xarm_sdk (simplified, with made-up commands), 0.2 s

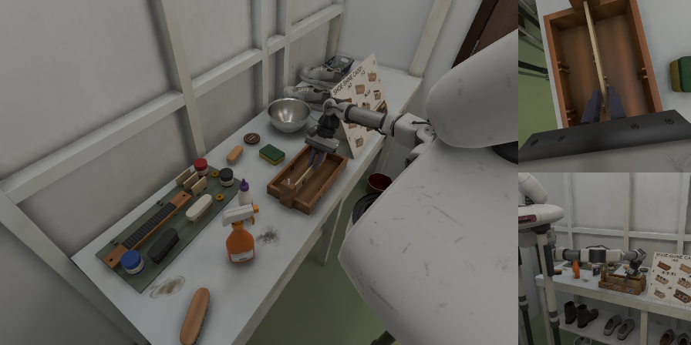R 631 -328 54, -7 45 -89, 98 18 1, 16. Base. Camera 182 338 795, 53 -47 -70, -68 -73 -3
arm.set_servo_cartesian([631.1, -327.6, 54.4, 179.3, -27.2, 100.6])
arm.set_gripper_position(123)
base.move(0.0, 0.0, 0.0)

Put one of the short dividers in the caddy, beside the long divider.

arm.set_servo_cartesian([631.0, -327.5, 54.7, 179.2, -27.2, 100.6])
base.move(0.1, 0.0, 0.0)
